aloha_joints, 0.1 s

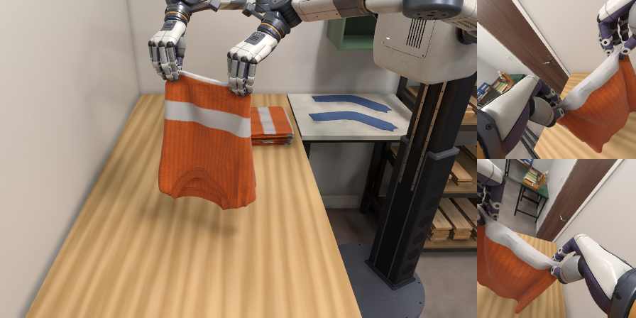R joints 88 29 -79 51 110 -55 -28, 755 -149 1243, 6 22 -97, 70 68 20, 2, tips 14 34 124, 22 50 126, 9 53 126, -13 49 122, -27 49 109. L joints 108 10 -109 87 59 -80 106, 650 -4 1243, 22 0 -98, -91 -35 -21, 3, tips 18 -30 124, 21 -49 125, 3 -47 125, -12 -47 122, -28 -49 109. Torso joints 884. Base. Camera 1016 762 1570, -37 -77 -52, -90 43 1
[1.882, 0.171, -1.898, 1.527, 1.024, -1.395, 1.844, 0.03, 0.018, -0.030, 0.124, 0.021, -0.049, 0.125, 0.003, -0.047, 0.125, -0.012, -0.047, 0.122, -0.028, -0.049, 0.109, 1.537, 0.508, -1.388, 0.894, 1.921, -0.953, -0.496, 0.02, 0.014, 0.034, 0.124, 0.022, 0.050, 0.126, 0.009, 0.053, 0.126, -0.013, 0.049, 0.122, -0.027, 0.049, 0.109, 0.884, 0.000, 0.000, 0.000]

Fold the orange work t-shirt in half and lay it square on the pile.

[1.865, 0.163, -1.902, 1.465, 0.993, -1.316, 1.776, 0.00, 0.020, -0.071, 0.103, 0.018, -0.025, 0.112, 0.005, -0.036, 0.119, -0.012, -0.047, 0.122, -0.028, -0.049, 0.109, 1.546, 0.517, -1.418, 0.874, 1.926, -0.901, -0.468, 0.00, 0.021, 0.077, 0.100, 0.018, 0.025, 0.111, 0.005, 0.040, 0.118, -0.012, 0.048, 0.122, -0.028, 0.049, 0.109, 0.884, 0.000, 0.000, 0.000]
